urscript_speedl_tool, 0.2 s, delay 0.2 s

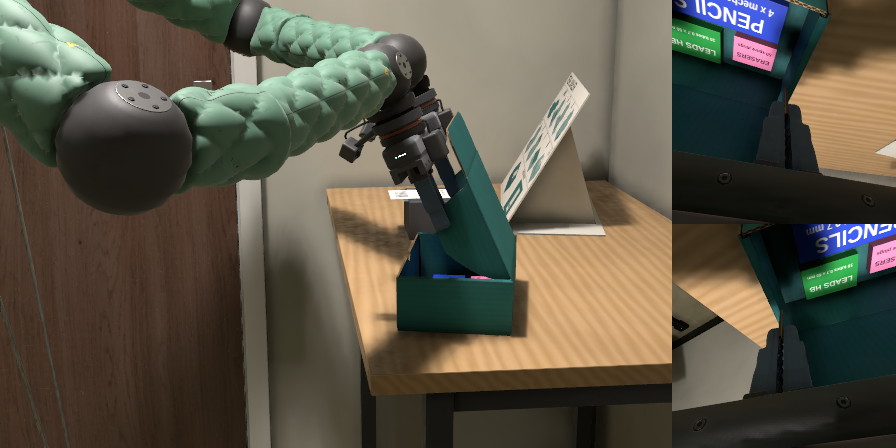R 135 314 1252, 40 91 -8, 26 -2 97, 2. L 175 313 1460, 40 91 -7, 13 2 99, 2. Base. Camera 471, 0 25 97, 100 2 0

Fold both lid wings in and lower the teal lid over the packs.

speedl(in_tool([0.090, -0.002, 0.050, -0.07, -0.83, 0.01]), a=5) # right
rq_move(254) # right
speedl(in_tool([0.090, 0.004, 0.052, 0.06, -0.83, 0.00]), a=5) # left
rq_move(253) # left
set_base([0.000, 0.000, 0.00])
